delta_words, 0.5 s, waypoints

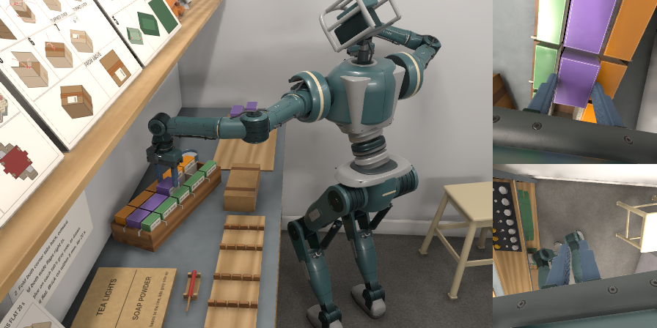R 488 693 2056, 1 100 1, 98 -1 19, 15. L -286 822 1342, 0 100 -1, -90 1 43, 49. Base. Camera 943, -1 49 87, 100 3 0

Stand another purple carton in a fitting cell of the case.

R right 1 L down 12 tipaway 0 open 10 B500500500
